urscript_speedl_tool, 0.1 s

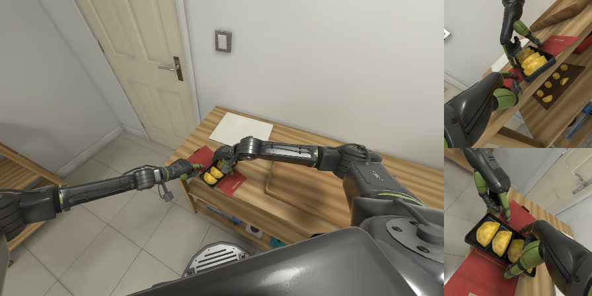R 0 572 372, -1 100 0, -75 -1 66, 68, tips 15 -10 124, 15 103 124, 7 43 74, -10 40 66, -22 39 60. L -138 606 343, 22 95 21, -68 31 -66, 0, tips 32 -78 94, 29 -113 120, 5 -40 64, -10 -38 59, -22 -38 54. Base. Head -14 50. Camera 593, 0 77 64, 100 0 0

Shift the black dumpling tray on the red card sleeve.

speedl(in_tool([0.003, -0.001, 0.010, 0.00, 0.00, 0.00]), a=5) # right
rq_move(74) # right
set_thumb([0.000, 0.000, 0.000]) # right
set_index([0.000, 0.000, 0.000]) # right
set_middle([0.000, 0.000, 0.000]) # right
set_ring([0.000, 0.000, 0.000]) # right
set_little([0.000, 0.000, 0.000]) # right
speedl(in_tool([0.000, 0.000, 0.000, 0.00, 0.00, 0.00]), a=5) # left
rq_move(255) # left
set_thumb([0.000, 0.000, 0.000]) # left
set_index([0.000, 0.000, 0.000]) # left
set_middle([0.000, 0.000, 0.000]) # left
set_ring([0.000, 0.000, 0.000]) # left
set_little([0.000, 0.000, 0.000]) # left
set_base([0.000, 0.000, 0.00])
set_head([0.00, 0.00])
